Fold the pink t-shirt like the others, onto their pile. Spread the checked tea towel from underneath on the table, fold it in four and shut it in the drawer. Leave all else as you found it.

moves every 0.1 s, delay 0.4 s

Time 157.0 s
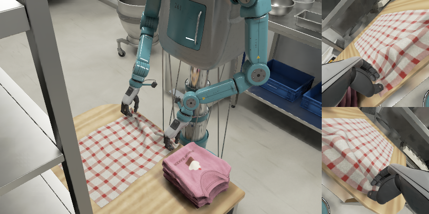C538 R466753567511599509427514433024t515527624i521564625m504568625e486671646 L515753513511599510573486566025t515472624i521433625m504432625e593670530

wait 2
R500494501t500494500i500506500m500506500e496499504 L501494500499500501500t500505500i500495500m500495500
R501488502499500501500t500493500i500508500m500508500e496498507 L502488500499500502500t500507500i500493500m500493500
R501484501499500502500m500507500 L502484501498500502500
R501483501499500502500i500503500 L501482501498500502500
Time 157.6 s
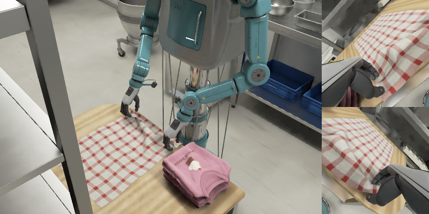C538 R466753567511599509427514434031t515524624i521569625m504569625e486671646 L514753513511599510573486566031t515476624i521430626m504430625e593670530

R499481500498500502500 L500480500498500502500
R498480499498500502500 L499479498498500502500e509497495
R497480497498500503500 L497480497498500502500
R495480495498500503500 L495480495498500502500
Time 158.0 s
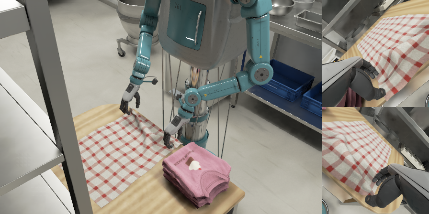C538 R466748568509599508426512433044t515518624i521577625m504577625e485670648 L515748513508599507574489567043t515482624i521424626m504424625e596670530

R492480493498500502500 L493480493498500502500
R490481491498500502500 L491481492498500503500
R489483490498500502500 L489483491498500503500
R489484490498500502500 L489484490498500502500
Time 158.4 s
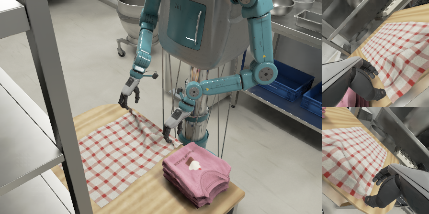C538 R465739567505600505426507433045t515517624i521577625m504577625e485669652 L514739512505600504574493567044t515483624i521423626m504423625e600669529

R489486490498500502500 L490486491498500501500
R490489491499500502500 L491489492499500501500
R494494495 L494494495499500501500
R498498498
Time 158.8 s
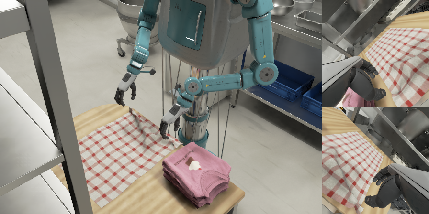C538 R460732563502600502426503433045t515517624i521577625m504577625e483669651 L510731508501600501574498567044t515483624i521423626m504423625e600668527

L500500500
hold
R500500500
B504498500
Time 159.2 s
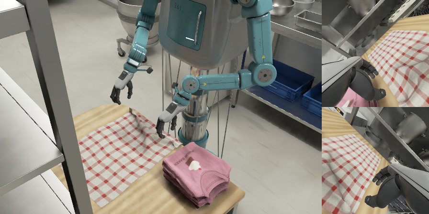C538 R457728560500600500426501433045t515517624i521577625m504577625e481669649 L507727505500600499574501567044t515483624i521423626m504423625e598668525

B513495501
B522491502
B523491502
B513495501
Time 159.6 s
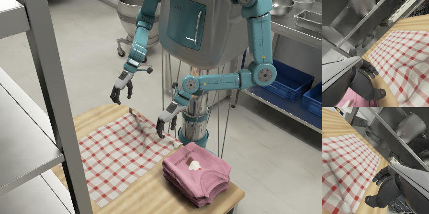C538 R457728560500600500426500433045t515517624i521577625m504577625e481669649 L507727505500600499574501567044t515483624i521423626m504423625e598668525

hold
hold
hold
hold
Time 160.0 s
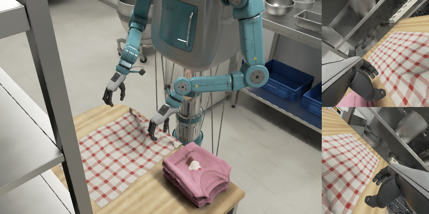C538 R448728556501600501426501433045t515517624i521577625m504577625e473669646 L498728501500600499574500567044t515483624i521423626m504423625e590668523

hold
hold
hold
R497493495 L495493496
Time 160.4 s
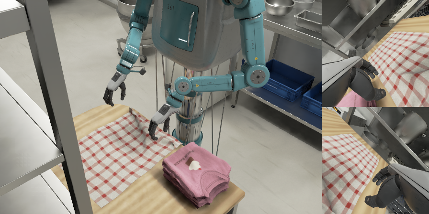C538 R449728557500600500426500433045t515517624i521577625m504577625e472669646 L499727502500600499574501567044t515483624i521423626m504423625e590668522

R492487489 L488487492
R489483485 L485483489
R489481483 L484481488
R488479481499500501500 L483479486
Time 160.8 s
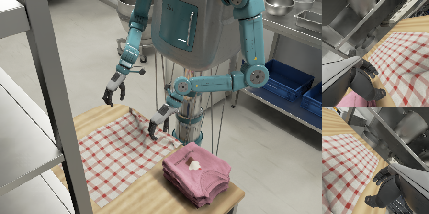C538 R449727557500600501426500433045t515517624i521577625m504577625e472669646 L499727502500600499574501567044t515483624i521423626m504423625e590668522

R486478480 L481479485499500501500
R485478479 L479478484
R484477477 L477477484
R483476476499500501500 L476476483
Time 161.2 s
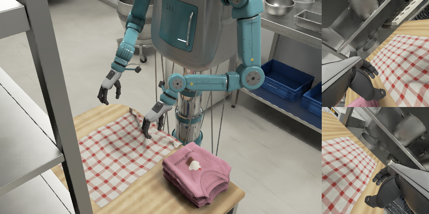C538 R444720550500600500426500433045t515517624i521577625m504577625e469669640 L492720497500600499574501567044t515483624i521423626m504423625e585668519

R482477475 L476477481
R482478474 L475478481500500501500
R481478473 L475478481
R480478473e485487472 L474478481
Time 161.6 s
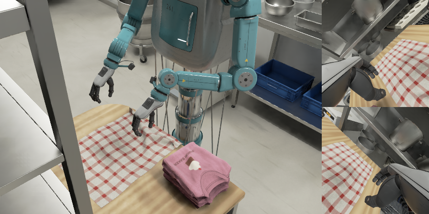C538 R438710541499600500426499433045t515517624i521577625m504577625e465668632 L483710490499600498574502567044t515483624i521423626m504423625e576667514

R481479473e480483473 L474479481
R481480472e478480474 L474480480
R480481472499500501500e483480473 L474481480
R480482473 L474483481
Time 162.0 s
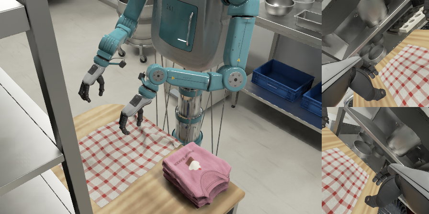C538 R430701529499600499426498433045t515517624i521577625m504577625e460664620 L472701482498600499574502567044t515483624i521423626m504423625e565665509

R481484474 L475484482e475482488
R481485474 L476485483e479478484
R482486475 L477486483e480477485
R483487477 L479487483
